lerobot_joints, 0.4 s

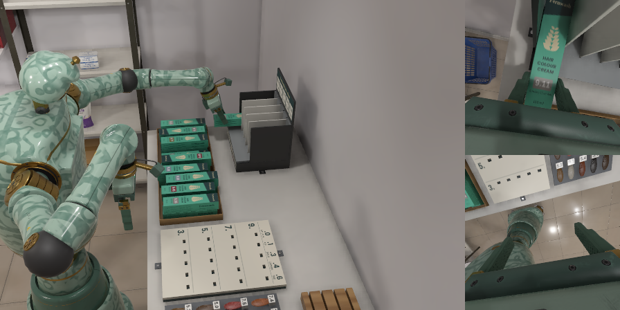R joints 137 69 -94 133 -105 132 -161, 302 -280 306, 0 0 -100, 0 -100 0, 110. L joints 73 55 -61 66 93 -79 31, 629 474 81, 42 0 -91, 1 -100 0, 44. Torso joints 332. Base. Camera 439 -1199 1140, 11 80 -60, 99 -13 1
{"right_j1.pos": 136.7, "right_j2.pos": 69.4, "right_j3.pos": -93.7, "right_j4.pos": 132.5, "right_j5.pos": -104.9, "right_j6.pos": 132.0, "right_j7.pos": -161.4, "right_grip.pos": 100, "left_j1.pos": 72.6, "left_j2.pos": 55.2, "left_j3.pos": -61.5, "left_j4.pos": 66.3, "left_j5.pos": 93.3, "left_j6.pos": -79.5, "left_j7.pos": 31.4, "left_grip.pos": 40, "t1.pos": 331.8, "forward.pos": 0.0, "left.pos": 0.0, "turn_left.pos": 0.0}

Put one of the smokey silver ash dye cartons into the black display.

{"right_j1.pos": 136.7, "right_j2.pos": 69.5, "right_j3.pos": -93.7, "right_j4.pos": 132.5, "right_j5.pos": -104.8, "right_j6.pos": 132.0, "right_j7.pos": -161.4, "right_grip.pos": 100, "left_j1.pos": 71.1, "left_j2.pos": 52.5, "left_j3.pos": -61.4, "left_j4.pos": 62.0, "left_j5.pos": 91.1, "left_j6.pos": -75.8, "left_j7.pos": 28.4, "left_grip.pos": 31, "t1.pos": 331.8, "forward.pos": -0.1, "left.pos": 0.0, "turn_left.pos": 0.0}
